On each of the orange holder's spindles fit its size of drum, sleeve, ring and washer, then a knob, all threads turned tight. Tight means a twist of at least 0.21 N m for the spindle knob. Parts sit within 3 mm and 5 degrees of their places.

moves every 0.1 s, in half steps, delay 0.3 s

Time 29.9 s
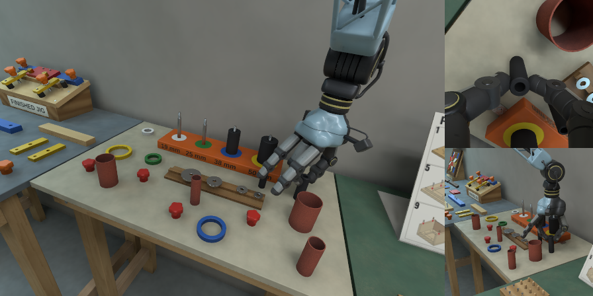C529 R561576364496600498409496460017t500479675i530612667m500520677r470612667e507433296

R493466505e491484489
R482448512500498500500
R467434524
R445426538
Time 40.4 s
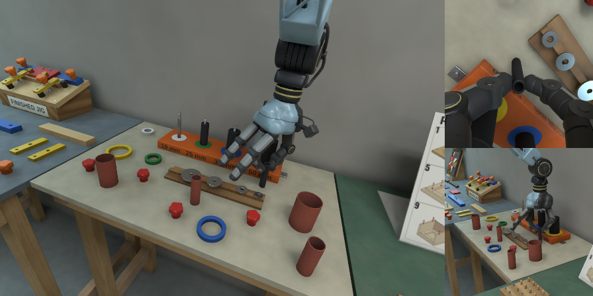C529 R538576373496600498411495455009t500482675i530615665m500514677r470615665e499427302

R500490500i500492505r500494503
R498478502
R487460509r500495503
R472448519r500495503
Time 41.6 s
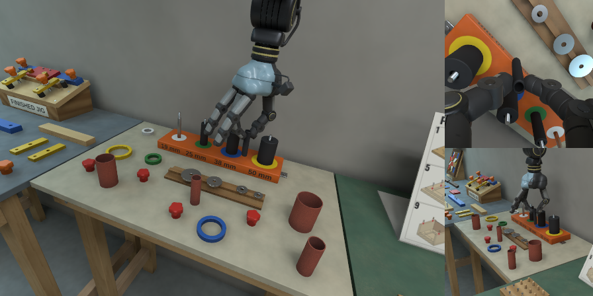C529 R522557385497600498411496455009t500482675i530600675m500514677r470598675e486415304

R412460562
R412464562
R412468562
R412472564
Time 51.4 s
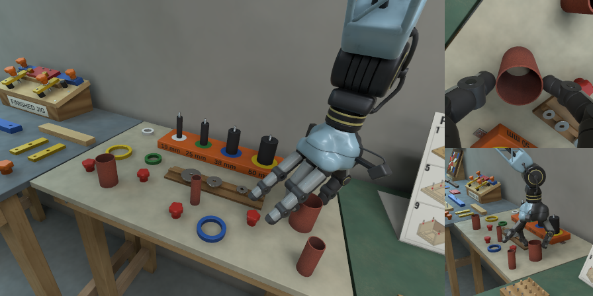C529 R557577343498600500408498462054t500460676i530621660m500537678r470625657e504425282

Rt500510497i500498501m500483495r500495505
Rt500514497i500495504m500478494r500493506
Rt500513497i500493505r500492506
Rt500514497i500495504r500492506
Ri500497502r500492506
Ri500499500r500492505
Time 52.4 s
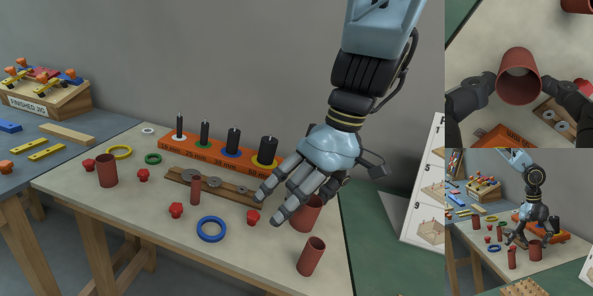C529 R557577343498600500408498462047t500463676i530607671m500534677r470611668e504425282

R496462516498498500500
R492450533
R485438559500498500500
R479432574500496500500
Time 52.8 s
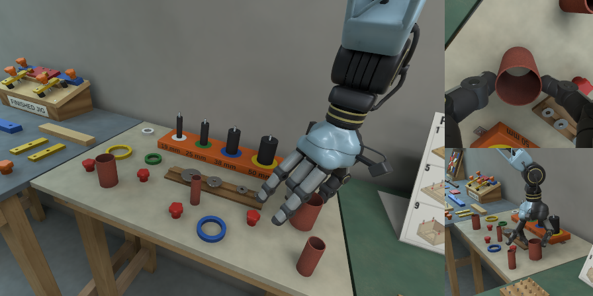C529 R557575343498600500408498462047t500463676i530603673m500534677r470601674e503423282

R476430584
R475432590500496500500
R477436592
R477438594500496500500
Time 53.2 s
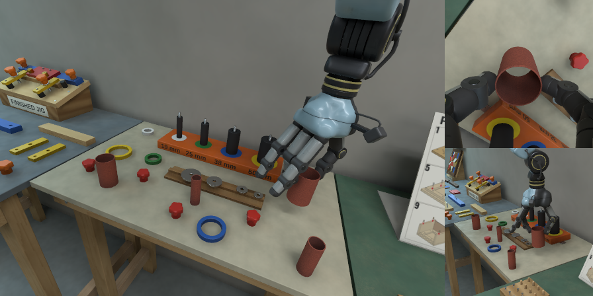C529 R554563353498600499408498460047t500463676i530603673m500534678r470598676e498419285

R472444595500496500500
R472448595500496500500
R475458594500496500500
R478472586
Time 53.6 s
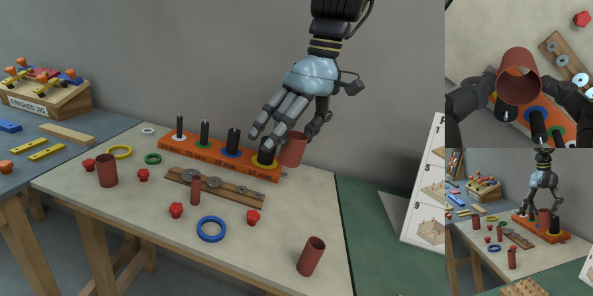C529 R549550371498600499409498458047t500463676i530603673m500534678r470598676e494417293

R482496564502498500500
R489512539502498500500
R496514518
hold
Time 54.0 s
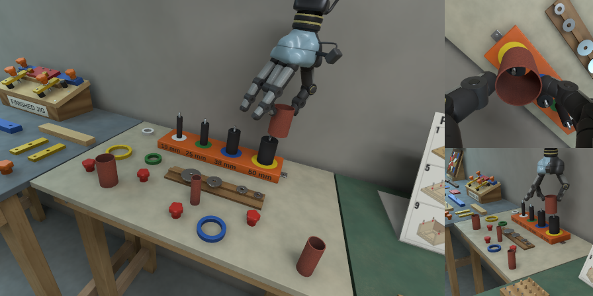C529 R545542388498600498410498456047t500463676i530603673m500534678r470598676e491419303

hold
hold
hold
R500510500
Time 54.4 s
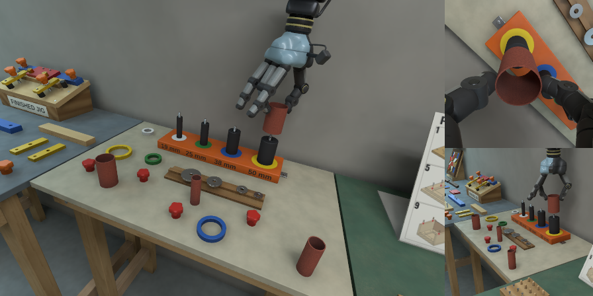C529 R543543395498600499411498455047t500463676i530603673m500534678r470598676e492421306

R500520498
R502530498
R502530500
R500526500
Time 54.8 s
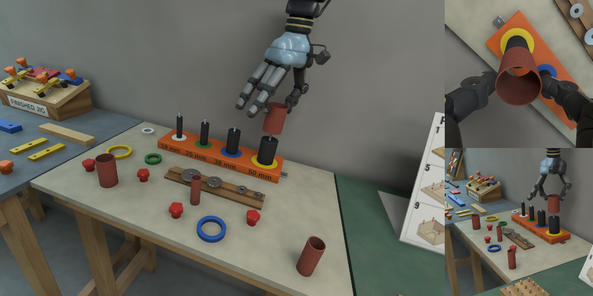C529 R543544395498600499411498455047t500463676i530603673m500534678r470598676e492421306

R498520500
R498518500
R500516500
R500510500
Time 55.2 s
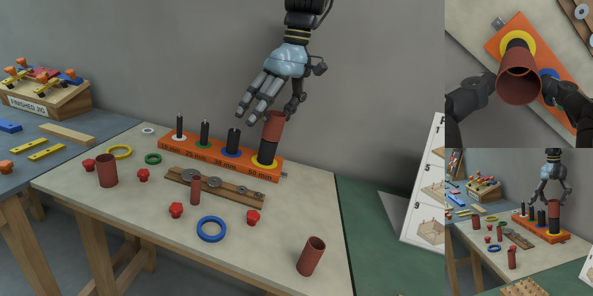C529 R543550395498600499411498455047t500463676i530603673m500534678r470598676e494424308

hold
hold
hold
hold
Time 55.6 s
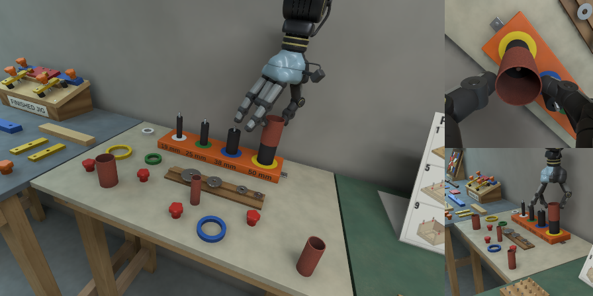C529 R543553395498600499411498455047t500463676i530603673m500534678r470598676e495425308

R500516500
R500534500
R502552500
R502558500
R500556500
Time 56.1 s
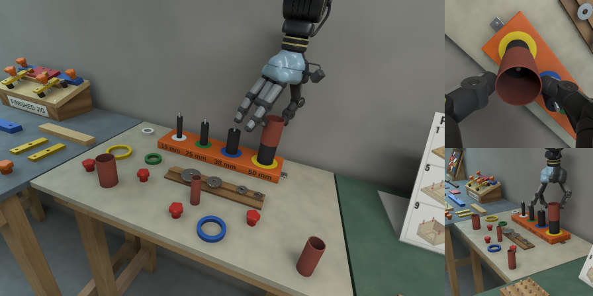C529 R543553395498600499411498455047t500463676i530603673m500534678r470598676e495425308

R500548500
R500534498
R500522498t500510497i500504498m500484496r500500499
Rt500503499i500502499m500495499r500500499
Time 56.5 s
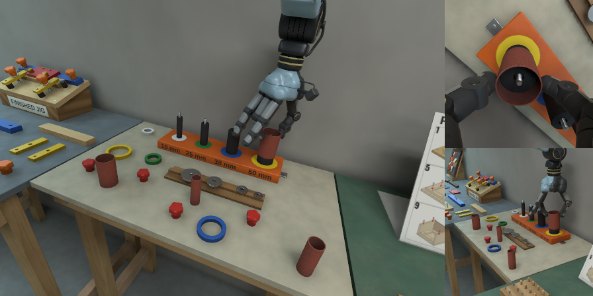C529 R543564395498600499411498455047t500464676i530603673m500534678r470598676e498431311

Rt500499500i500501500m500501500r500501500
Rr500501500
Rt500499500
Rt500499500m500501500
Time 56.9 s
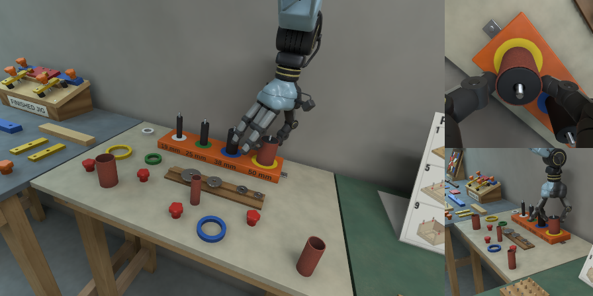C529 R543569395498600499411498455048t500463675i530605672m500534678r470597675e499433312

Rt500497500i500503499m500502500r500503498
Rt500494500i500508495m500505500r500511494
Ri500513491m500505500r500516490
Rt500497500i500512491m500503500r500515490
Ri500507495r500511492
Ri500505496r500511491
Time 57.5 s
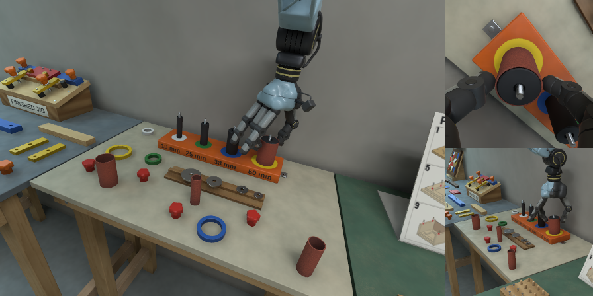C529 R543569395498600499411498455057t500459676i530608670m500539678r470605672e499433312

Ri500505496r500509493
Ri500506495
Ri500506495r500503497
Rr500501499
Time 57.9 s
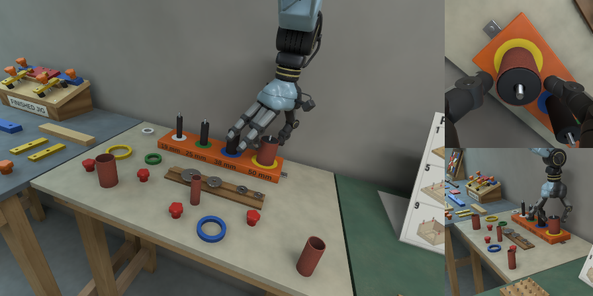C529 R543569395498600499411498455061t500457676i530618663m500541678r470620661e499433312

R500488500i500503497
R500468500
R498448500t500503500m500497500
R496434498t500501500m500498500
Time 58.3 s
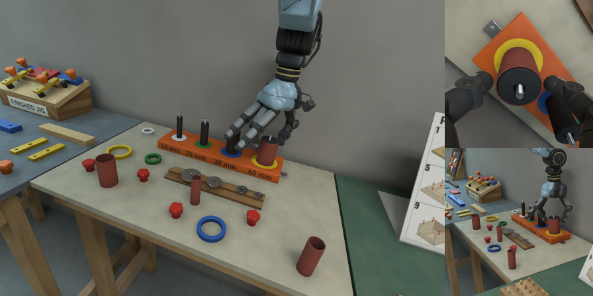C529 R543569395498600499411498455061t500457676i530623659m500541678r470624657e499433312

R477442493t500506499i500501499m500492499r500497503
R446460483t500502500i500503497m500498500r500500499
R415484474t500502500i500503497m500497500r500499500
R397496468t500507499i500501499m500490498r500498502
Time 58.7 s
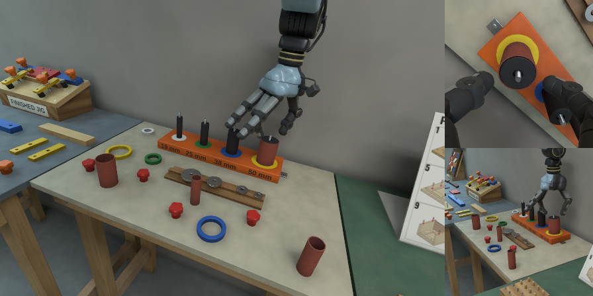C529 R543559395498600499411498455058t500458676i530622660m500539678r470625657e497428310

R389504467t500500501i500504496m500500501r500503497e456450481
R387506464t500504499i500503497m500494499r500503497
R387508464t500499501i500505496m500505502r500505496
R387510464m500504501
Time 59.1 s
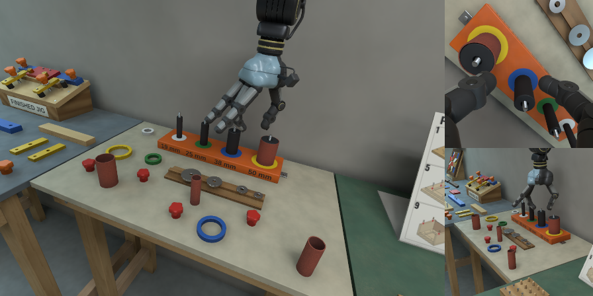C529 R525556390499600499411498455046t500462675i530620661m500532677r470620661e489418306

R387514466498498502500m500505501
R389514465t500499500i500504496r500504496
R387514466
R387514464r500503497
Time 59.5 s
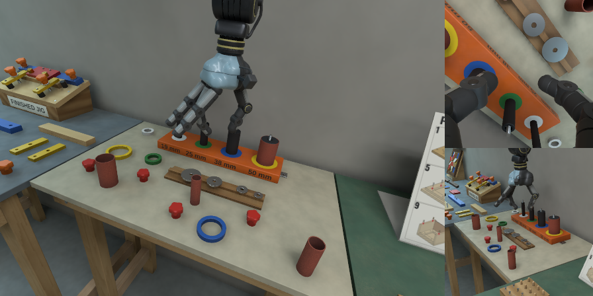C529 R502558382499600499411499455049t500462676i530622660m500535678r470622660e479408303

R387516466i500504496r500504496
R389516467
R389516467
R389516465
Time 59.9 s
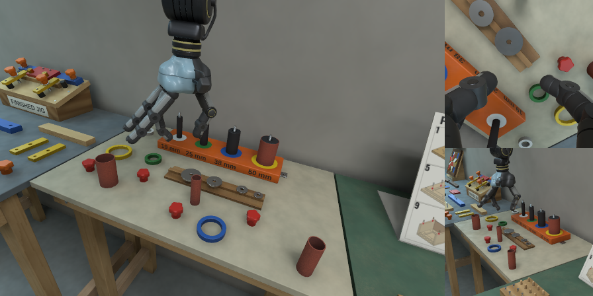C529 R480561375499600499411498454051t500462676i530621660m500536678r470621660e468402304

R391518465
R395516467
R409514473
R430510478
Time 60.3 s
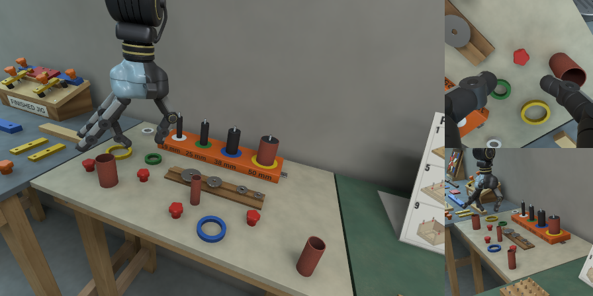C529 R457564368499600499411498454051t500462676i530622660m500536678r470622660e458397306

R457506487
R481504494
hold
hold
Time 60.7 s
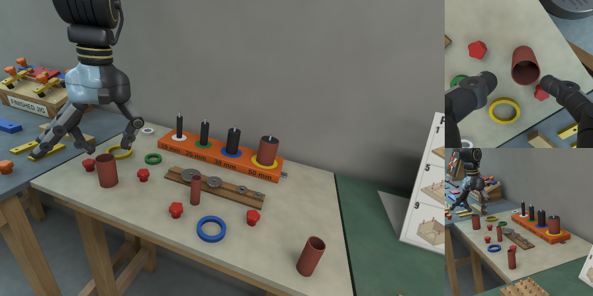C529 R440566362499600498411498454051t500462676i530622660m500536678r470622660e448395309

hold
R500518500
R500534500
R498524500500498502500
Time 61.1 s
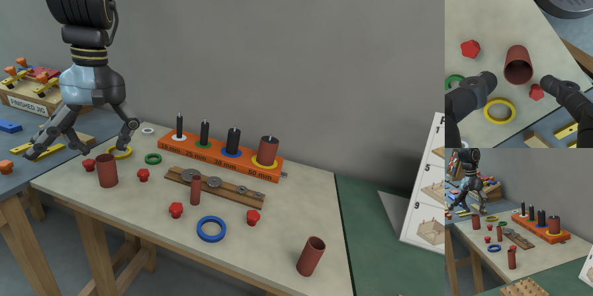C529 R439567362498600498411497454051t500462676i530622660m500536678r470622660e448395309

R498502500
R500504498
R500524500
R500534502
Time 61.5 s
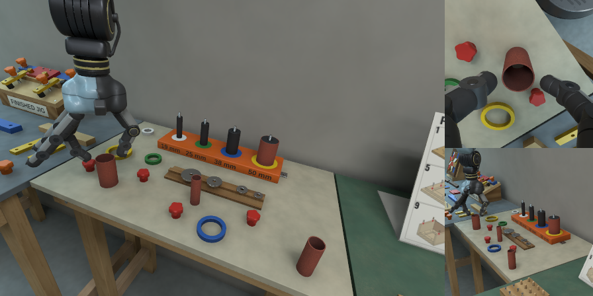C529 R439571362497600498412496453051t500462676i530622660m500536678r470622660e449397314

R500526500
R500512498
hold
hold
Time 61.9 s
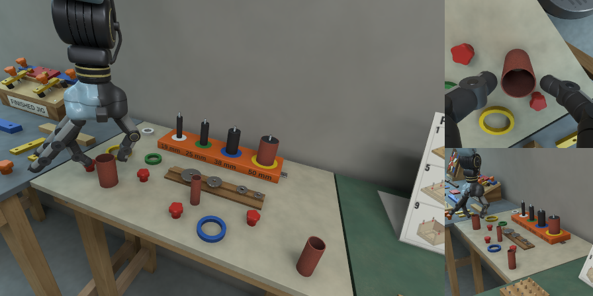C529 R439575362497600498412496453051t500462676i530622660m500536678r470622660e450399317

Rt500501500i500503497m500498500r500503497
R500500500t500505500m500495500
hold
Rt500505500m500494500
Rt500505500m500495500
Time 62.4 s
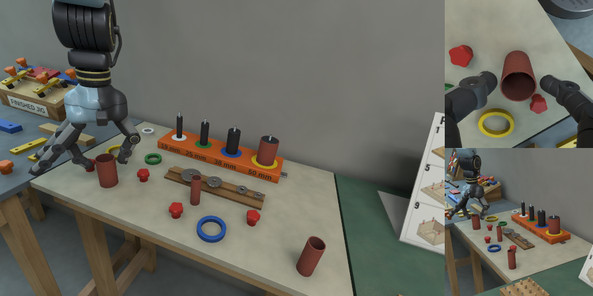C529 R439576362497600498412497453051t500462676i530621660m500536678r470621660e450400318

Rt500505500m500495500
Rt500501500m500498499
Rt500504499i500502498m500491497r500503498
Rt500509497i500499501m500483494r500499501
Rt500513496i500495504m500479493r500494504
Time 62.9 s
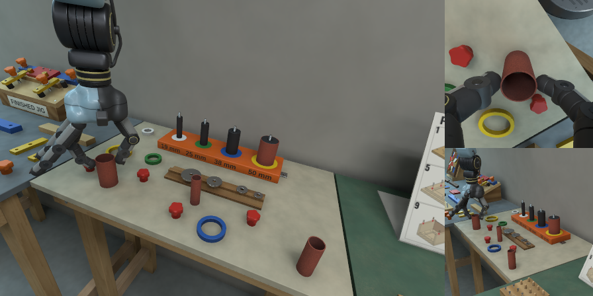C529 R439576362497600498412497453039t500467676i530621660m500530679r470621661e450400318

Rt500513496i500493506r500492506
Rt500513496i500492506m500480494r500492506
Ri500493505r500492505
Ri500495503r500492505
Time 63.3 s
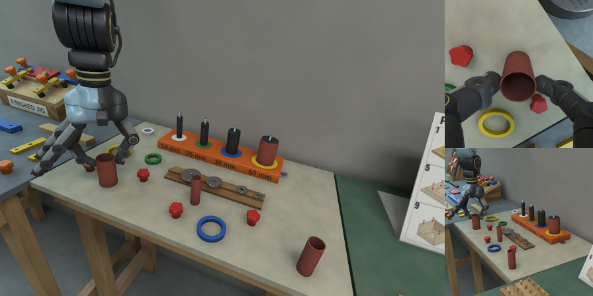C529 R439576362497600498412497453036t500468676i530619662m500528677r470620661e450400318

Rr500492505
Ri500501499r500492505
R500494500r500492505
R500482500r500492504
